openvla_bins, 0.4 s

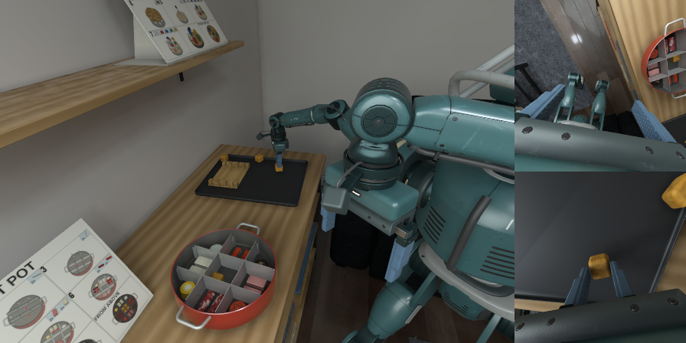R 100 -41 1325, 6 85 52, -8 -52 85, 33. L 151 110 425, 6 85 52, -54 -41 73, 110. Base. Camera 725, -6 -85 -52

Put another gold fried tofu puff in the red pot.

118 96 83 129 118 123 74 128 128 128 128 128 128 255 128 128 128
